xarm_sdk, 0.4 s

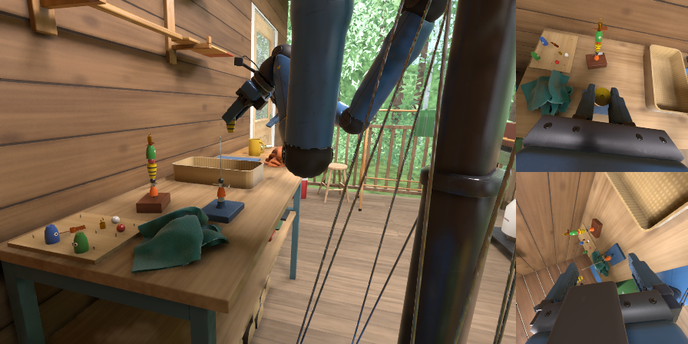R 580 -122 307, 17 77 -62, 0 -63 -78, 94. L 439 145 306, 61 36 -71, 50 -87 0, 27. Base. Camera -250 645 348, 73 -65 -24, -66 -75 2
right.set_servo_cartesian([580.5, -121.7, 307.4, -128.5, -6.4, -7.8])
right.set_gripper_position(850)
left.set_servo_cartesian([438.6, 145.1, 305.8, -179.7, -45.2, 29.8])
left.set_gripper_position(243)
base.move(0.0, 0.0, 0.0)

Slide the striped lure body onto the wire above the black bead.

right.set_servo_cartesian([580.8, -121.5, 307.3, -128.5, -6.4, -7.8])
left.set_servo_cartesian([465.7, 160.9, 298.3, -180.3, -44.9, 29.8])
left.set_gripper_position(153)
base.move(0.0, 0.2, 0.0)
